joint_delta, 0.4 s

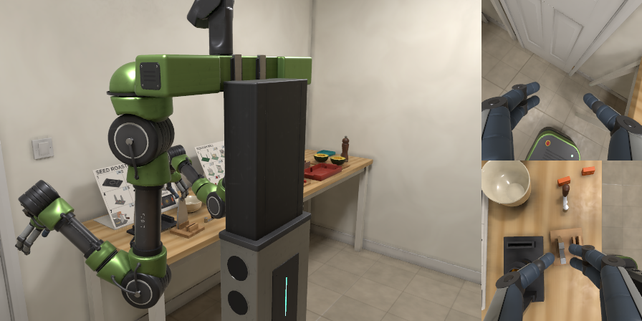R joints 9 21 97 -7 -79 157, 624 -372 971, -5 -35 -94, -99 -8 8, 22, tips 0 -20 145, 12 19 146, -12 19 146. L joints 28 -4 137 49 -96 97, 492 322 1051, 56 13 -82, 39 -91 12, 66, tips 0 42 145, 12 -41 147, -12 -41 146. Torso joints 654. Base. Camera -647 771 1560, 61 -76 -24, -78 -62 0

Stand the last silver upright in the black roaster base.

R507492485505522495503t500499501i500501501m500501501 L500500500500500500499t500500500i500500500m500500500
